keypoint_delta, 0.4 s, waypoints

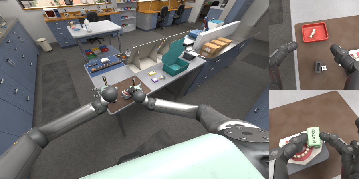R -22 544 494, -21 56 80, 96 -3 27, 18, tips 0 -20 145, 23 78 145, 0 16 146, -23 78 145. L -192 490 429, -32 65 69, 93 6 37, 59, tips 0 39 145, 23 -100 132, 0 -37 147, -23 -100 132. Base. Camera 1498, 0 75 66, 100 0 0

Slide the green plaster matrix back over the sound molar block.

R500508500515500504485500496t500510496i500500500m500483493r500500500 L499500499505500503497500499t500500500i500496497m500500500r500496497 B500500500
